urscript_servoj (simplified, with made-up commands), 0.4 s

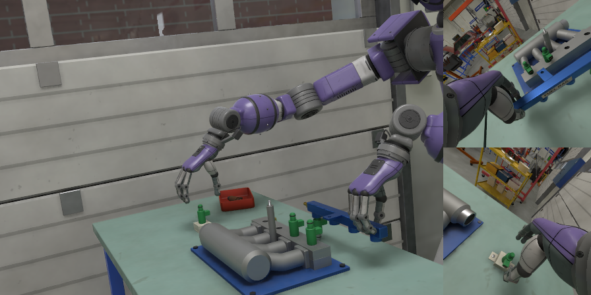R joints 81 42 -52 59 54 -54 15, 671 -355 103, 0 0 -100, 100 -6 0, 77, tips 15 1 124, 21 93 125, 4 92 125, -13 93 121. L joints 51 31 -38 113 19 -85 40, 508 126 86, -1 1 -100, -100 6 1, 17, tips 15 -30 124, 21 -62 125, 4 -62 126, -12 -62 122. Torso joints 458. Camera 1187 887 437, -43 -89 -15, -89 45 -12
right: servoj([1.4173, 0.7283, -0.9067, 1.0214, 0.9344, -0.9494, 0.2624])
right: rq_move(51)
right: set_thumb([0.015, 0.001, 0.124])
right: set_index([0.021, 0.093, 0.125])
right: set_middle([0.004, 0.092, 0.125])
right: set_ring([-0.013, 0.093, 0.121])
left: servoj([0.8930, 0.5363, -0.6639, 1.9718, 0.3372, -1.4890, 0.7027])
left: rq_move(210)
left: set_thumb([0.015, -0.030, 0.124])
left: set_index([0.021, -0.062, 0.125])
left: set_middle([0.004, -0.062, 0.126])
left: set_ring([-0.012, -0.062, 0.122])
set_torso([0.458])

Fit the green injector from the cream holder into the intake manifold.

right: servoj([1.3848, 0.6914, -0.9087, 0.9425, 0.9227, -0.8785, 0.2298])
right: rq_move(127)
right: set_thumb([0.015, 0.016, 0.124])
right: set_index([0.021, 0.077, 0.125])
right: set_middle([0.004, 0.076, 0.125])
right: set_ring([-0.013, 0.077, 0.121])
left: servoj([0.8932, 0.5360, -0.6640, 1.9729, 0.3355, -1.4909, 0.7042])
left: rq_move(251)
left: set_thumb([0.016, -0.049, 0.118])
left: set_index([0.021, -0.053, 0.122])
left: set_middle([0.004, -0.056, 0.124])
left: set_ring([-0.012, -0.057, 0.120])
